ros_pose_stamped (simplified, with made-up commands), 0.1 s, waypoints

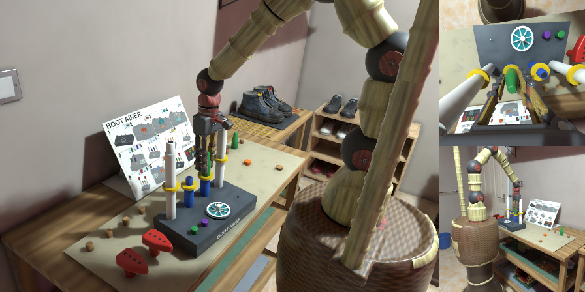R 493 60 187, -1 2 -100, 3 100 2, 30. Camera -85 816 741, 51 -73 -45, -80 -60 6
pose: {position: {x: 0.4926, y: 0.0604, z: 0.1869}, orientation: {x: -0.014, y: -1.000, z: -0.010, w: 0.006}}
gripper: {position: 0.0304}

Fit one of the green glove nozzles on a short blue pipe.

pose: {position: {x: 0.4930, y: 0.0608, z: 0.1875}, orientation: {x: -0.014, y: -1.000, z: -0.012, w: -0.001}}
gripper: {position: 0.0455}
